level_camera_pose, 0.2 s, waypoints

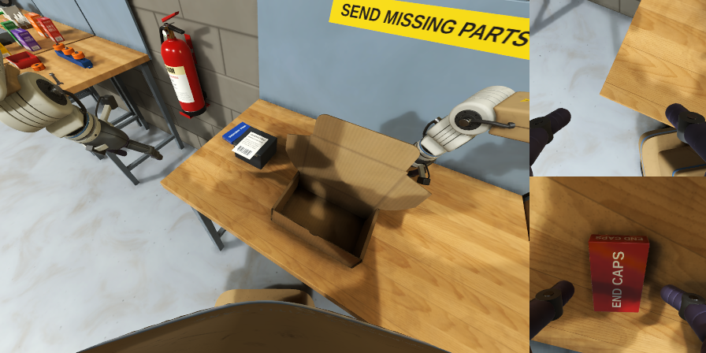R 431 524 408, 4 97 25, -99 0 16, 75, tips 0 -46 146, 0 46 147. L -331 381 362, 6 91 42, 99 0 -13, 83, tips 0 50 147, 0 -50 147. Base. Head 0 53. Camera 560, 0 80 60, 100 0 0
R608631352504597525401500516075t500500500i500500500 L417595341506591542599500487083t500500500i500500500 B500500500 E500500

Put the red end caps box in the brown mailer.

R608633352504597525401500515075 B500499500
